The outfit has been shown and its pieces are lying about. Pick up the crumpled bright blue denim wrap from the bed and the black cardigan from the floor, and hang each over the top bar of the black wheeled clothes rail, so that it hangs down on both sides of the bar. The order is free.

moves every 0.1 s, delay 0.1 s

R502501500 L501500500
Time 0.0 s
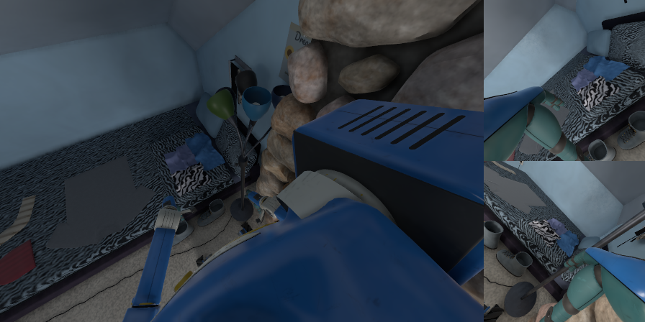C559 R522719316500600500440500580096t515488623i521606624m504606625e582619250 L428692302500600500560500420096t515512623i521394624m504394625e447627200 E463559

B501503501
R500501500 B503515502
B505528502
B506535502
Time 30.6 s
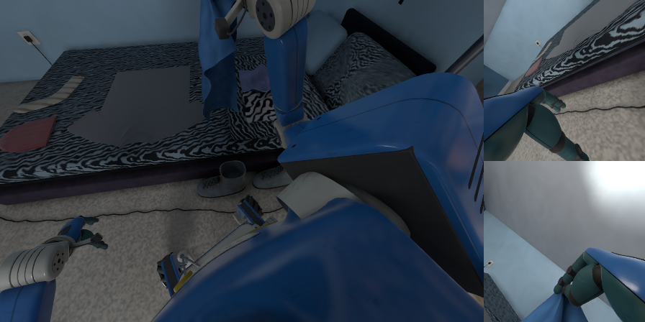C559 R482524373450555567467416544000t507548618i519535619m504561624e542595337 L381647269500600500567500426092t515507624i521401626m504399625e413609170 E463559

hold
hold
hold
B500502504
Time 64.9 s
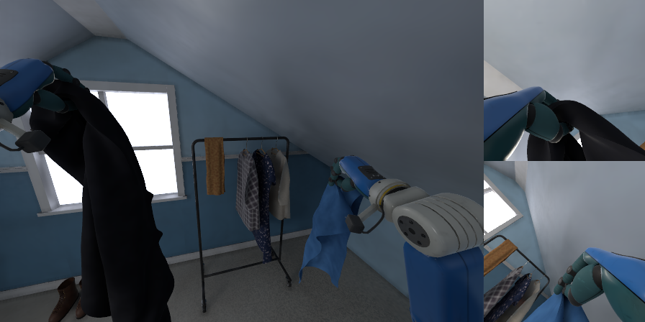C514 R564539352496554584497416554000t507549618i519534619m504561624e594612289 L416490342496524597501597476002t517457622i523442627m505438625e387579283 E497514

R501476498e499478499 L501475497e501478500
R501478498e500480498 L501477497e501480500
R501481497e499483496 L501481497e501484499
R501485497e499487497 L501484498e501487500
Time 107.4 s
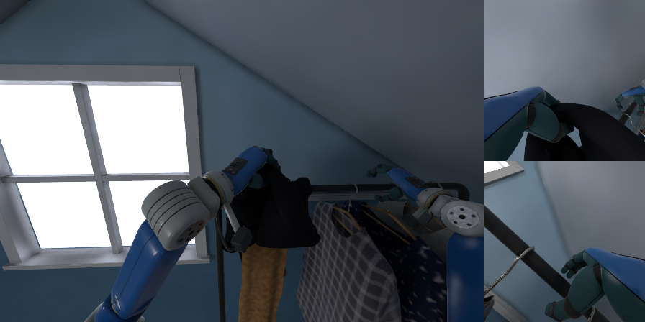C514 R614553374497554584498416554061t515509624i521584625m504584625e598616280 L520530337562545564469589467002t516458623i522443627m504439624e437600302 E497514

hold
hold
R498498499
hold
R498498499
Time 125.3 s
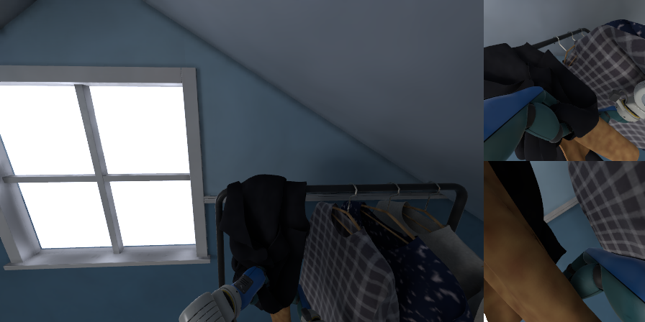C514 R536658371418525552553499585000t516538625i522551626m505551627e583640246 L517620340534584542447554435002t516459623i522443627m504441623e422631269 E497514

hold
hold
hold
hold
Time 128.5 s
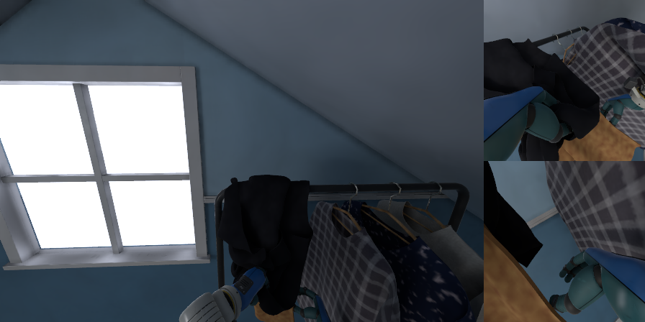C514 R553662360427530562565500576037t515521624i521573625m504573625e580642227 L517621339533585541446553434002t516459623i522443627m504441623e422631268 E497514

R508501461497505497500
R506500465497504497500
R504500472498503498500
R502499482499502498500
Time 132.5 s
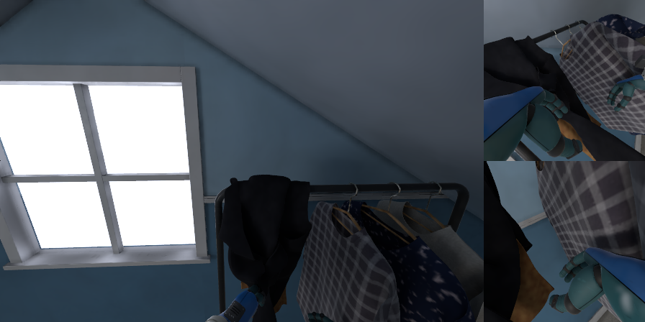C514 R557663343434537566570499571037t515521624i521573625m504573625e573641211 L509628326527588539451548427057t515489624i521417625m504417625e419636255 E497514

L482528475492489504500e499508468
L484529477492489504500
L486526480493490504500
L488522484494492504500
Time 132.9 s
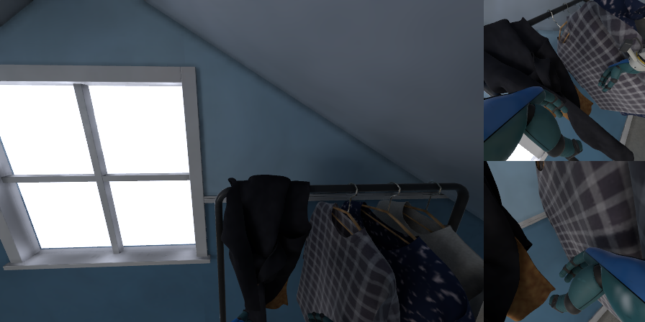C514 R557663343434537566570499571037t515521624i521573625m504573625e573641211 L502639316517593533459537417057t515489624i521417625m504417625e418639242 E497514

L491516488495494503500
L495509493
hold
hold
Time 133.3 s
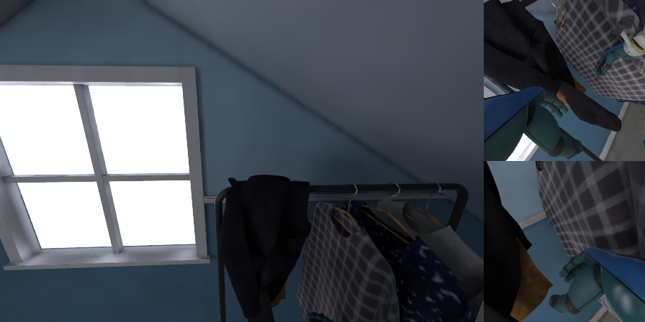C514 R557663343434537566570499571037t515521624i521573625m504573625e573641212 L498646311511595528466530411057t515489624i521417625m504417625e419640235 E497514

hold
L500498499500499500500
hold
L500499499500500500500
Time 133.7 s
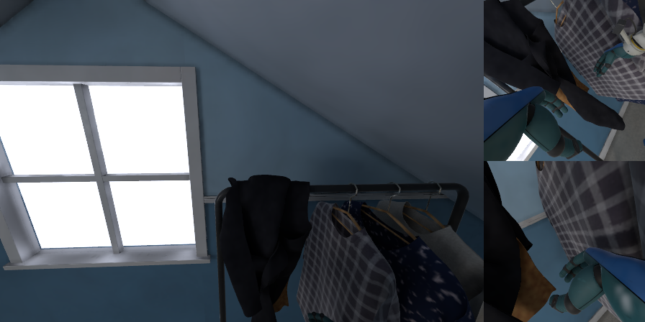C514 R557663343434537566570499571037t515521624i521573625m504573625e573641212 L498646311511595528466530411057t515489624i521417625m504417625e420641235 E497514

hold
L499499499
hold
hold
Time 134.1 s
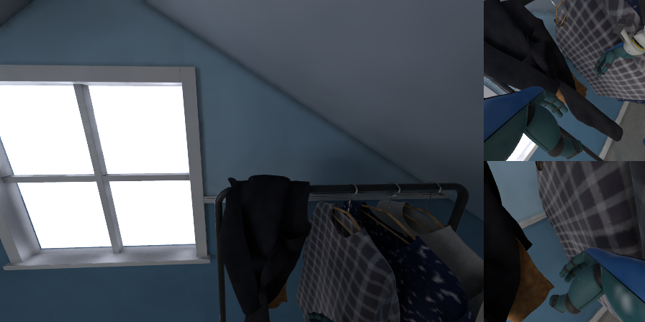C514 R557663343434537566570499571037t515521624i521573625m504573625e572641212 L498647311511595528466530411057t515489624i521417625m504417625e419640235 E497514

hold
hold
hold
hold
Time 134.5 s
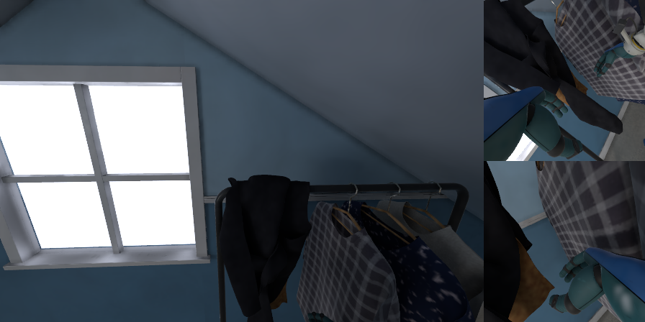C514 R557663343434537566570499571037t515521624i521573625m504573625e572641212 L498647311511595528466530411057t515489624i521417625m504417625e419640235 E497514

hold
hold
hold
hold
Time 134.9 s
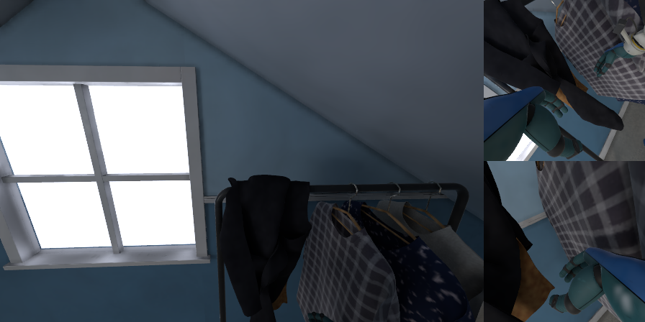C514 R557663343434537566570499571037t515521624i521573625m504573625e573641212 L498647311511595528466530411057t515489624i521417625m504417625e419640235 E497514

hold
hold
hold
hold
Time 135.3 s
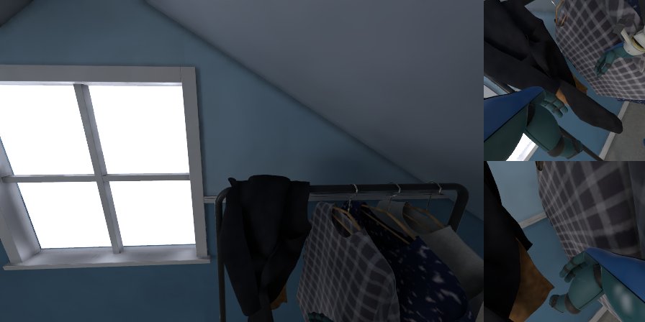C514 R557663343434537566570499571037t515521624i521573625m504573625e572641212 L498647311511595528466530411057t515489624i521417625m504417625e419640235 E497514

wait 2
B499500500
B498500500
B497500500
B496500500
B496500500
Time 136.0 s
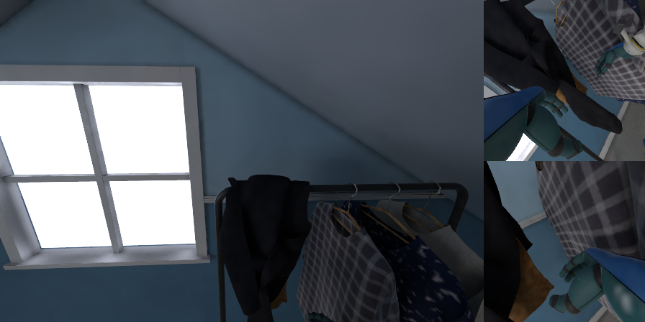C514 R557663343434537566570499571037t515521624i521573625m504573625e573641211 L498647311511595528466530411057t515489624i521417625m504417625e419640235 E497514

B495500500
B494500500
B493500500
B493500500
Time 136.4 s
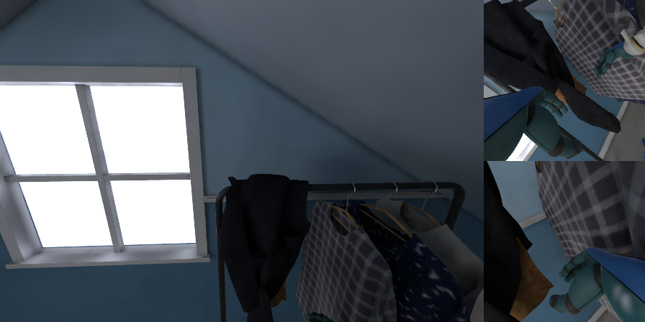C514 R557663343434537566570499571037t515521624i521573625m504573625e573641211 L498647311511595528466530411057t515489624i521417625m504417625e419640235 E497514

B493500500
B492500500
B491500500
B491500500
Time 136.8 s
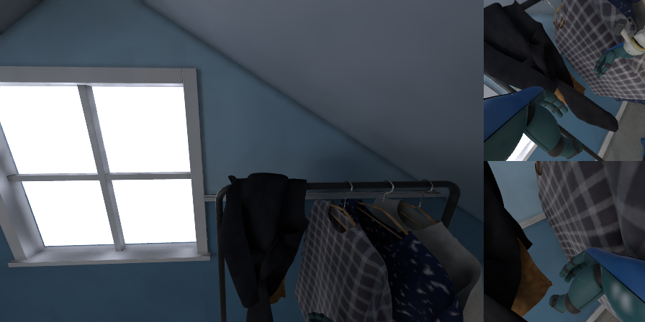C514 R557663343434537566570499571037t515521624i521573625m504573625e573641212 L498647311511595528466530411057t515489624i521417625m504417625e419640235 E497514

B491500500
B490500500
B489500500
B489500500
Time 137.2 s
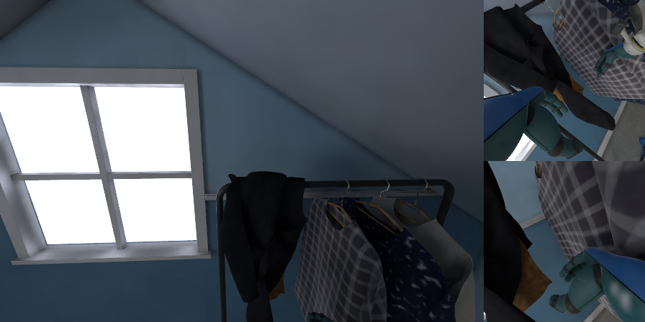C514 R557663343434537566570499571037t515521624i521573625m504573625e573641211 L498647311511595528466530411057t515489624i521417625m504417625e419640234 E497514

B489500500
B489500500
B489500500
B489500500
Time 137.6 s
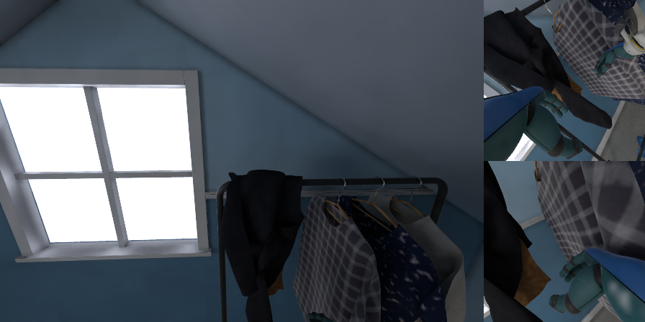C514 R557663343434537566570499571037t515521624i521573625m504573625e573641211 L498647311511595528466530411057t515489624i521417625m504417625e419640234 E497514

B488500500
B488500500
B489500500
B489500500
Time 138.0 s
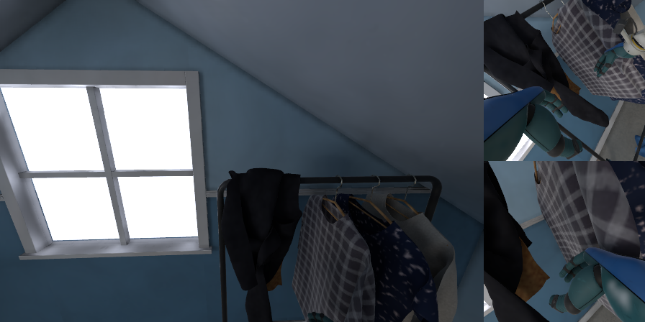C514 R557663343434537566570499571037t515521624i521573625m504573625e573641211 L498647311511595528466530411057t515489624i521417625m504417625e419640234 E497514

B489500500
B489500500
B489500500
B490500500
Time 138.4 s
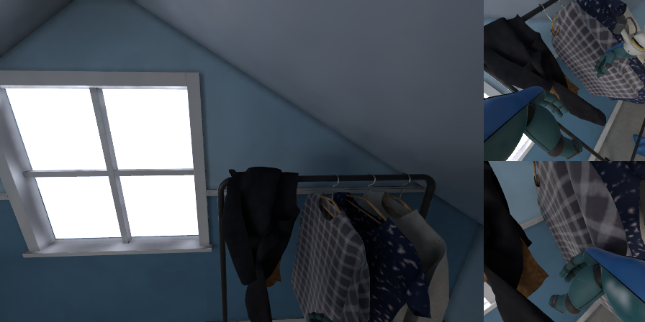C514 R557663343434537566570499571037t515521624i521573625m504573625e573641211 L498647311511595528466530411057t515489624i521417625m504417625e419640234 E497514

B490500500
B491500500
B491500500
B491500500
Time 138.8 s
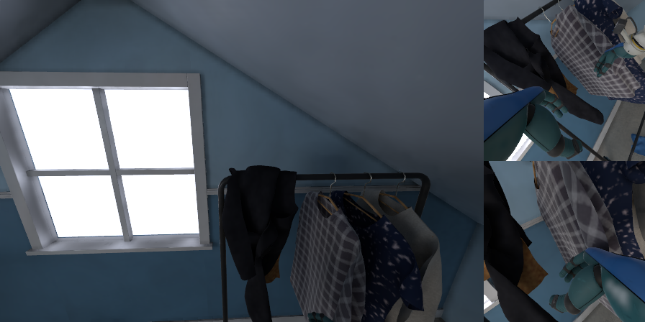C514 R557663343434537566570499571037t515521624i521573625m504573625e573641211 L498647311511595528466530411057t515489624i521417625m504417625e419640235 E497514

B492500500
B493500500
B493500500
B493500500
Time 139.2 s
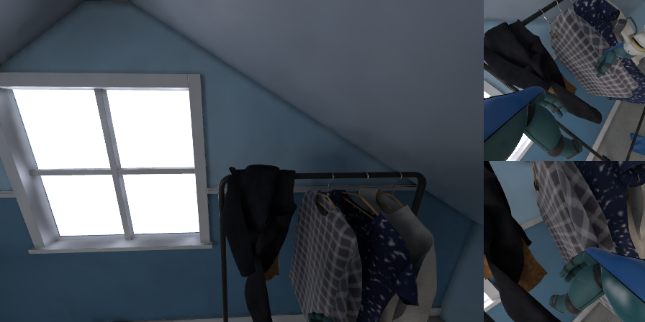C514 R557663343434537566570499571037t515521624i521573625m504573625e572641211 L498647311511595528466530411057t515489624i521417625m504417625e419640235 E497514

B494500500
B496500500
B496500500
B497500499
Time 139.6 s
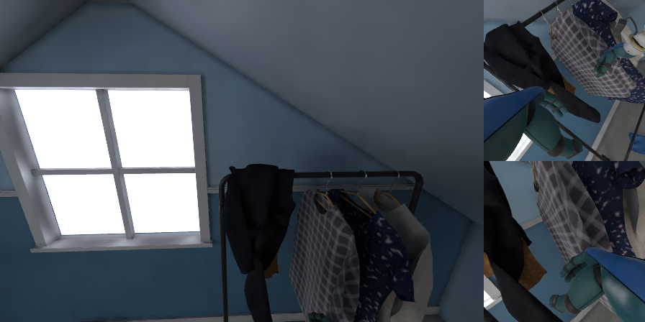C514 R557663343434537566570499571037t515521624i521573625m504573625e572641212 L498647311511595528466530411057t515489624i521417625m504417625e419640235 E497514

B498500499
B499500500
hold
B495500500
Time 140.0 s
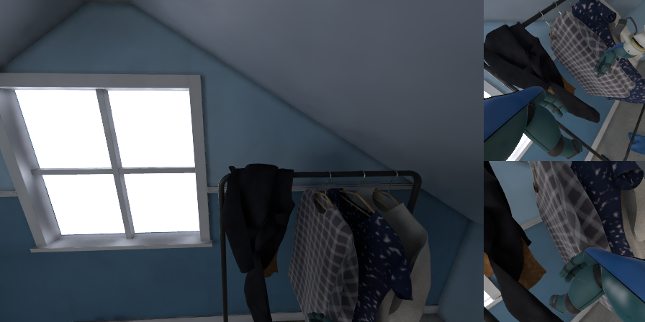C514 R557663343434537566570499571037t515521624i521573625m504573625e572641212 L498647311511595528466530411057t515489624i521417625m504417625e419640235 E497514

B483500500
B468500500
B459500500
B462500500
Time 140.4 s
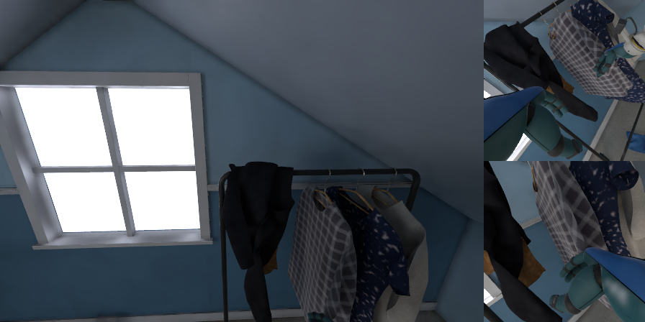C515 R557664342434537565570500571037t515521624i521573625m504573625e573640206 L498647310511596527466529411057t515489624i521417625m504417625e419640229 E497514

B474500500
hold
R499504511
hold
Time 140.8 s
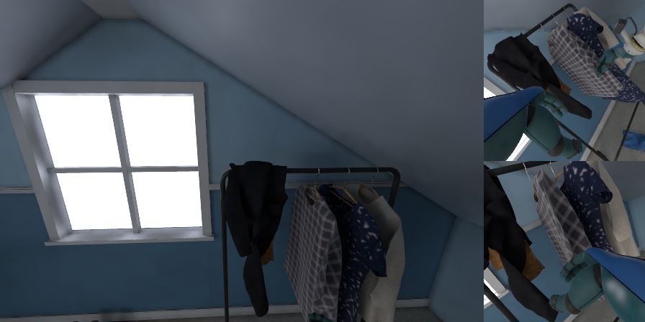C514 R557662345434536566570499571037t515521624i521573625m504573625e572641217 L498646313511595529466531411057t515489624i521417625m504417625e419641240 E497514

hold
hold
hold
hold
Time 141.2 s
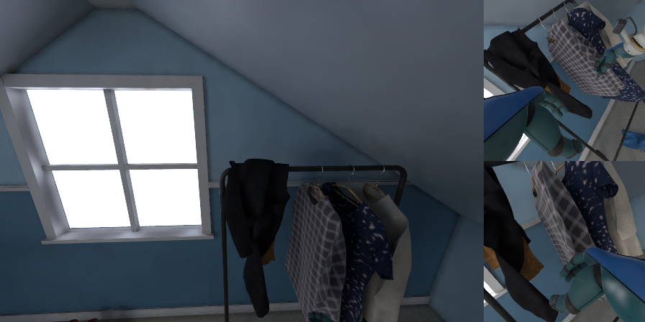C515 R557663343434537565570500571037t515521624i521573625m504573625e573641210 L498647311511596528466529411057t515489624i521417625m504417625e419640233 E497514

hold
hold
hold
hold
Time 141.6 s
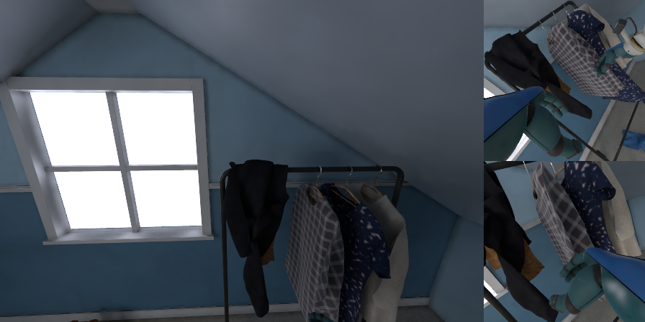C514 R557663343434537566570499571037t515521624i521573625m504573625e573641211 L498647311511595528466530411057t515489624i521417625m504417625e419640235 E497514

R500499499499499497500t500489500i500511500m500511500 L493500498499499500500
R500500500497498494500t500485500i500515500m500515500 L486502498499498500500
R501501504494496490500t500486500 L479505499498496500500
R500503506493495488500 L475507500497496500500
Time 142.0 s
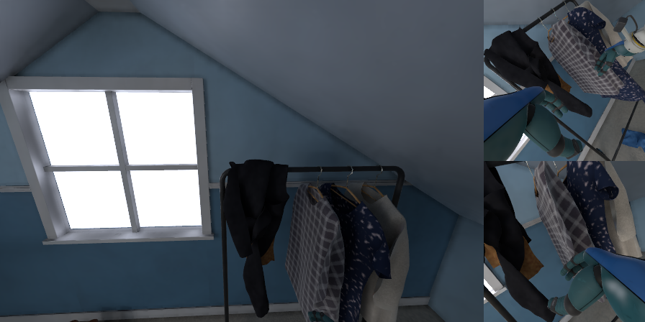C514 R557664344435540564569498572053t515513624i521581625m504581626e573641213 L495647312510596527467529410057t515489624i521417625m504417625e417640234 E497514

R500504508492494486500 L469509501496495501500
R500505508491494485500i500501500m500501500 L466510502496494501500
R501504508491494485500 L463510501496494501500
R501505507491494485500 L462511500495494501500
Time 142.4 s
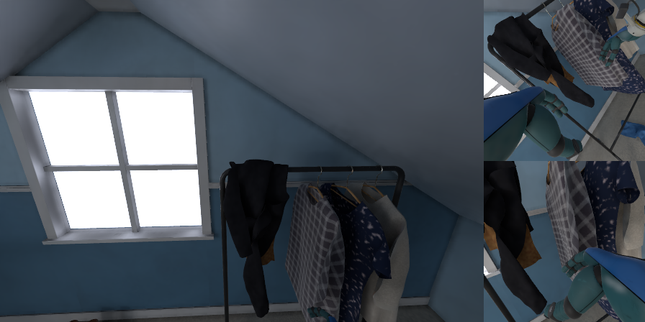C514 R558666346439558554563494577067t515505624i521588625m504588625e576642218 L484651312508597523473524407057t515489624i521417625m504417625e411638229 E497514

R501505507491494484500 L461511501495494501500e478488489
R500505508490494484500 L460512501495493501500e479487489
R500506508490494484500 L460511502496493501500e480487489
R500506508490494484500 L461511501496493501500e482487489
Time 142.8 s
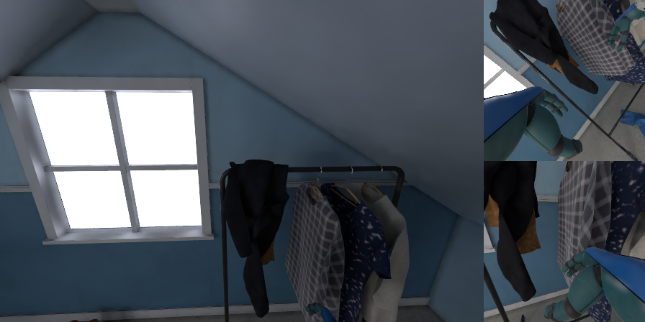C514 R559670350450576541555492583068t515505624i521588625m504588625e579642227 L469656313505598517481518403057t515489624i521417625m504417625e403633225 E497514

R500506508491493484500 L461511501495493501500
R500505508491493484500 L461511501495493501500
R500506508491494485500 L461511501495494501500
R500506508490494484500 L461511501496494501500
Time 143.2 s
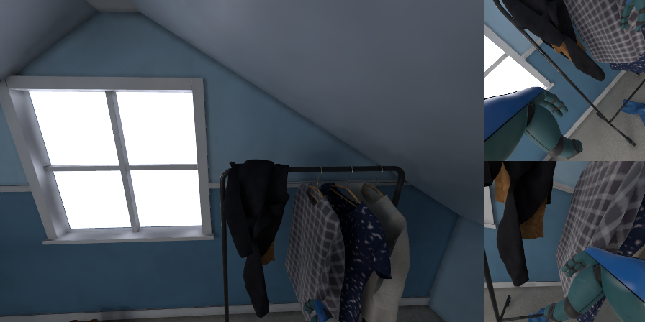C514 R560673352465590526546493589068t515505624i521588625m504588625e583641236 L453661313503599511490511401057t515489624i521417625m504417625e396628220 E497514

R500506508490494485500 L462511501496494501500
R499506508491494485500 L464510501496494501500
R500506508492494486500 L468509501496494501500
R500505507492495487500 L473508501497495501500
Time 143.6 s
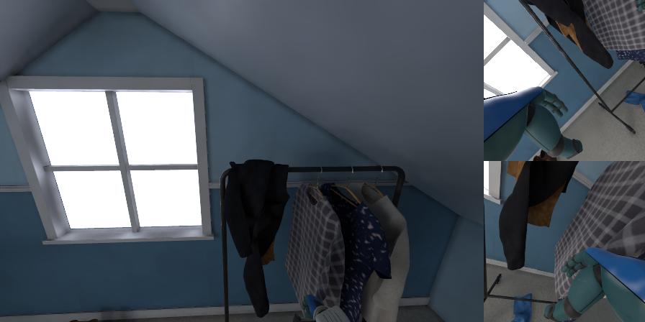C514 R560677355483598511537496593068t515505624i521588625m504588625e584639247 L438666314501600505498505400057t515489624i521417625m504417625e391623217 E497514

R500504505493496489500 L478506500497496501500
R500503503495497492500 L482504500498497501500
R500501501498498495500 L490502499
hold
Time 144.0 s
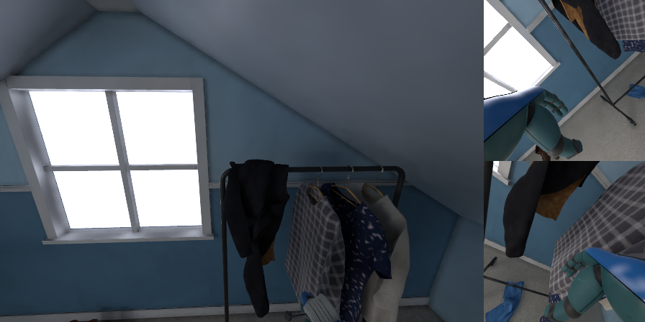C514 R561679358499600500531500595068t515505624i521588625m504588625e584637256 L428669314500600500504500400057t515489624i521417625m504417625e388620216 E497514

L501498499500500500500
L501498499
R501499499
hold
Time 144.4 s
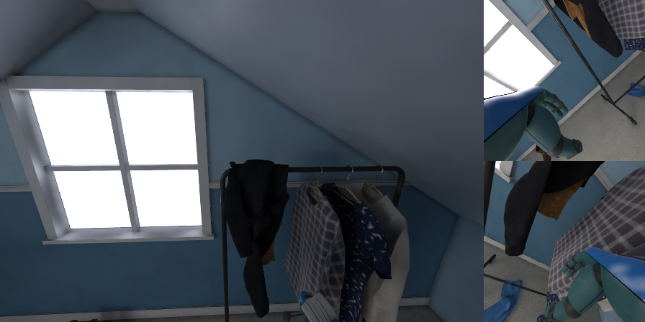C514 R561679358500600500530500595068t515505624i521588625m504588625e584637256 L427669314500600500504500400057t515489624i521417625m504417625e388620216 E497514

hold
R502500499 L502499499
hold
hold
hold
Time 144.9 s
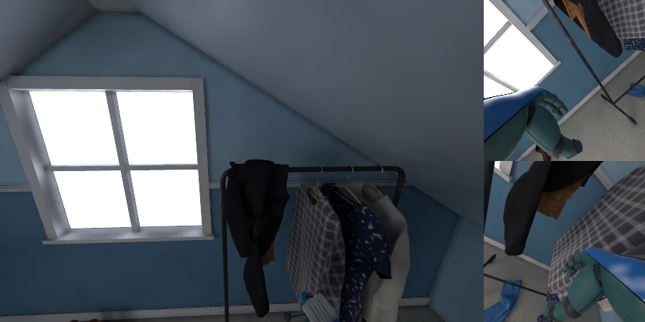C514 R561680358500600500530500595068t515505624i521588625m504588625e584637256 L428670314500600500504500400057t515489624i521417625m504417625e388620216 E497514

R501499499
R501501499 L500501499
R501505499e502505502 L500504499e499505502
R500509499e502510502 L501509499e498510502
R500512499e502514502 L501512499e499515502
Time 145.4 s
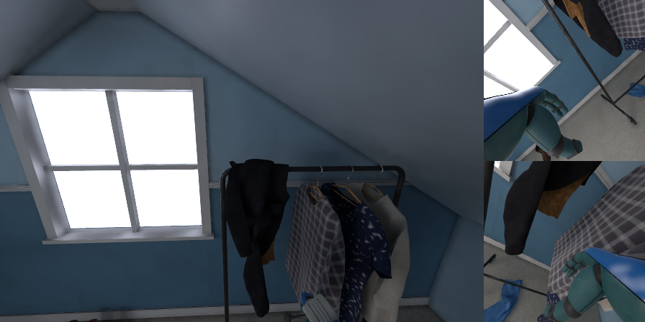C514 R561680358500600500530500595068t515505624i521588625m504588625e585637256 L428670314500600500504500400057t515489624i521417625m504417625e388620217 E497514

R500514500e500517502 L501515499e500517501
R501518500e500520501 L500518499e500520501
R501522499e499523501 L500522499e500523501
R501524499e499523500 L500524499e501524500
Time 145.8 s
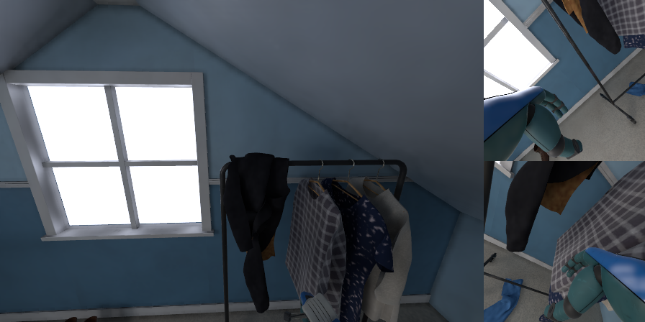C514 R561680358500600500530500595068t515505624i521588625m504588625e585636256 L428670314500600500504500400057t515489624i521417625m504417625e388619217 E497514

R500528499e499523500 L501528499e502525500
R500525499e499523500 L501525499e501524500
R500523499e499523500 L500523499e501524501
R501520499e500522501 L500520499e500523501
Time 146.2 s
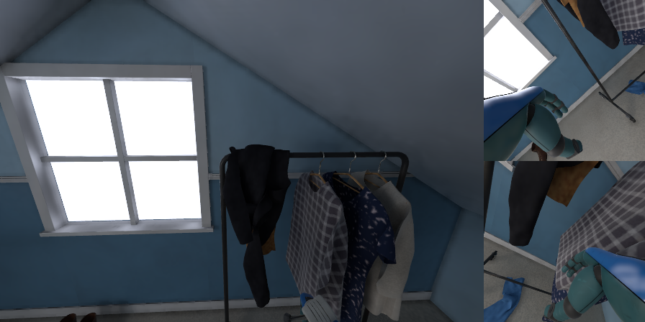C514 R561681358500600500530500595068t515505624i521588625m504588625e585637256 L428671314500600500504500400057t515489624i521417625m504417625e388620216 E497514

R501521499e500522501 L500521499e500523501
R501521499e500522501 L501521499e500522501
R500522499e499522501 L501522499e500523501
R500521499e500522501 L500521499e500522501
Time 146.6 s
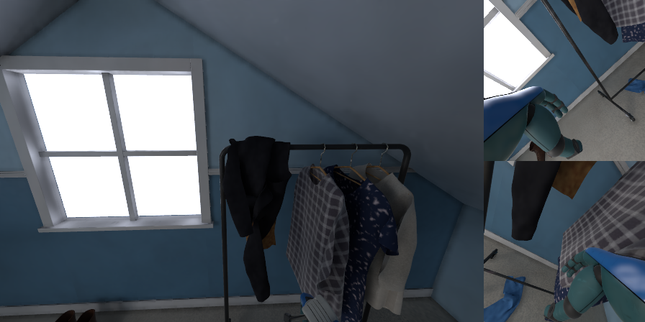C514 R561681358500600500530500595068t515505624i521588625m504588625e585636256 L428671314500600500504500400057t515489624i521417625m504417625e388619216 E497514

R500521499e500522501 L500521499e500523500
R501520499e500523501 L500520499e500523501
R501522499e499523501 L501522499e500524501
R501521499e499523501 L501521499e500523501
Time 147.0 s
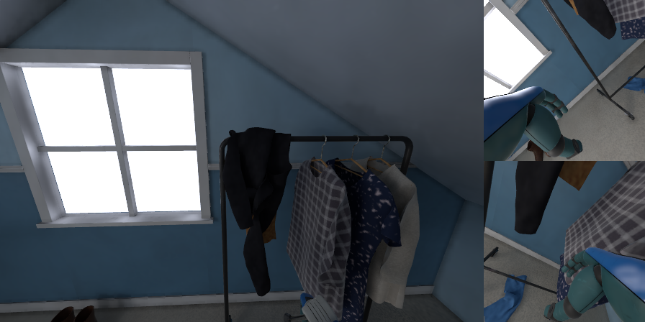C514 R561681358500600500530500595068t515505624i521588625m504588625e585636256 L428671314500600500504500400057t515489624i521417625m504417625e389619216 E497514

R500521499e500522501 L500521499e500523501
R500521499e500522501 L500521499e500523500
R500522499e500522501 L500522499e500523501
R501521499e499523501 L501521499e500523501
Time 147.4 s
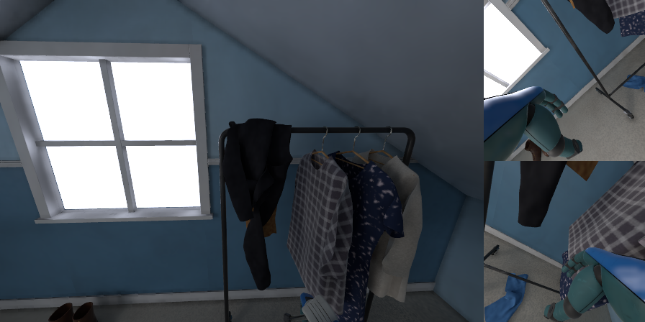C514 R561681358500600500530500595068t515505624i521588625m504588625e585636256 L428671314500600500504500400057t515489624i521417625m504417625e388619216 E497514

R501520499e499523501 L501520499e500523501
R500522499e499523501 L500521499e500523501
R500522499e500523501 L500522499e500523501
R500521499e500523501 L500521499e500523501
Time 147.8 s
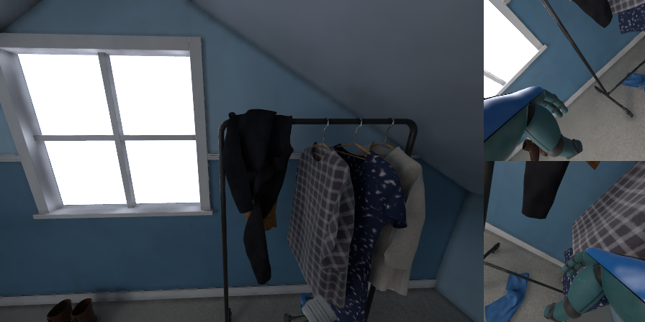C514 R561681358500600500530500595068t515505624i521588625m504588625e585637256 L428671314500600500504500400057t515489624i521417625m504417625e388620216 E497514

R501521500e500523501 L501522499e500523501
R501523500e499523501 L501523499e501524501
R500522499e500523501 L500522500e500523501
R500521499e500523501 L500521500e500523501
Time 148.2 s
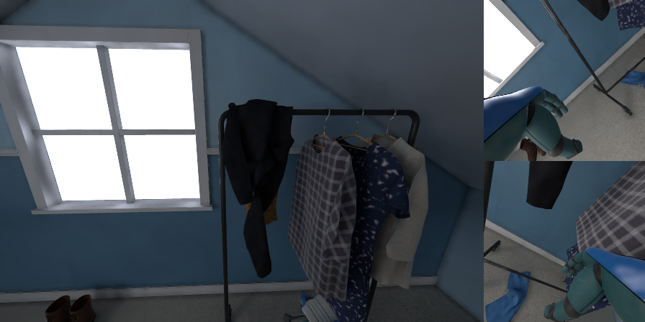C514 R561681358500600500530500595068t515505624i521588625m504588625e585636256 L428671314500600500504500400057t515489624i521417625m504417625e388619216 E497514

R500522499e500523501 L500521499e500523501
R501522499e499523501 L501522499e501524500
R500522499e500523501 L501522499e501523500
R501521499e500522501 L500521499e500523501
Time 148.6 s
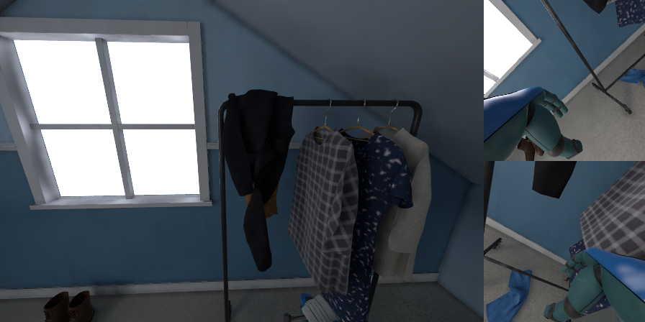C514 R561681358500600500530500595068t515505624i521588625m504588625e585637256 L428671315500600500504500400057t515489624i521417625m504417625e389620216 E497514

R500520499e500522501 L500520499e499522501
R501520500e499522501 L500520499e500522501
R500521499e499522501 L500521499e500522501
R500521499e500522501 L500521499e500523501
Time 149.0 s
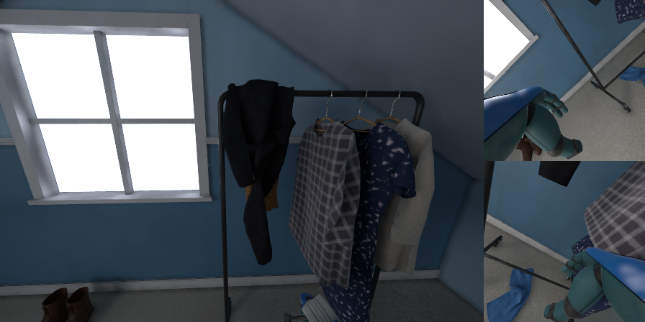C514 R561681358500600500530500595068t515505624i521588625m504588625e585637256 L428671314500600500504500400057t515489624i521417625m504417625e388620216 E497514

R500521499e500523501 L500521499e500523501
R501521500e500523501 L501521500e500524501
R501521500e499523501 L501521500e500524501
R500520499e500522501 L501520500e500523501
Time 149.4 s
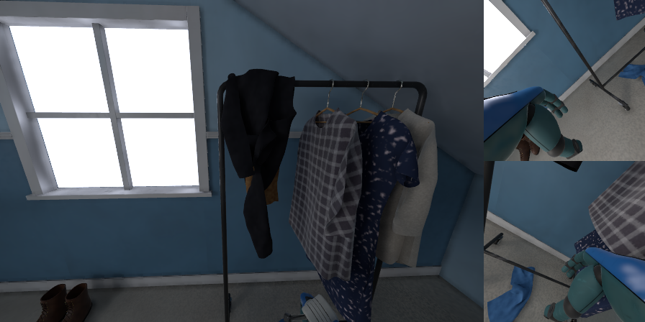C514 R561681358500600500530500595068t515505624i521588625m504588625e585637256 L428671315500600500504500400057t515489624i521417625m504417625e388620217 E497514

R500517499e500522501 L500517499e499521501
R500513499e501519501 L500513499e498518501
R501509500e500514501 L500509499e499513501
R500505500e500507501 L500505500e500508501
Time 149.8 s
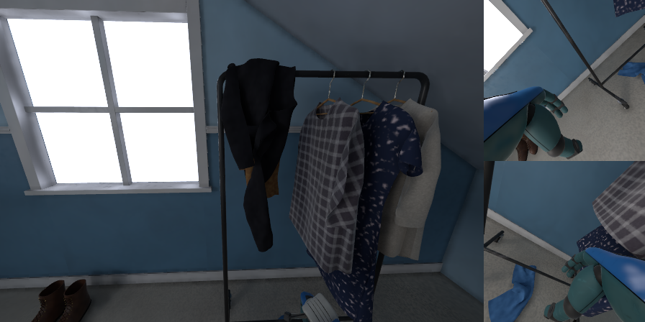C514 R561679358500600500530500595068t515505624i521588625m504588625e585636256 L428669314500600500504500400057t515489624i521417625m504417625e388619217 E497514

Le500503501
R500500499
R501500499 L501499499
hold
hold
